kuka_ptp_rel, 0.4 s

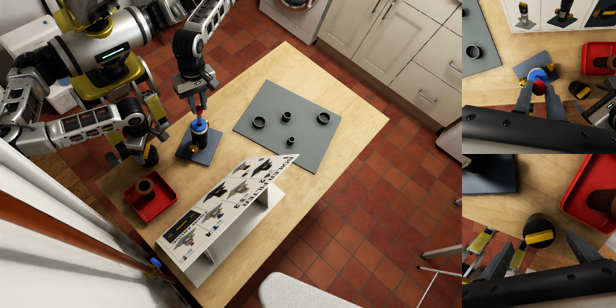R joints 106 31 -95 109 -76 89 -147, 390 -82 951, 0 0 -100, 69 -72 0, 90. L joints 135 29 -108 96 -62 84 -127, 446 95 1096, 24 -3 -97, -16 -99 -1, 22. Torso joints 335. Base. Camera 855 -196 1819, -29 34 -90, 63 77 9

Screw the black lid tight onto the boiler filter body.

L: PTP_REL {A1 -1.32, A2 0.31, A3 -0.62, A4 1.77, A5 -1.48, A6 -1.81, A7 1.15}
L: GRIP(13.0)
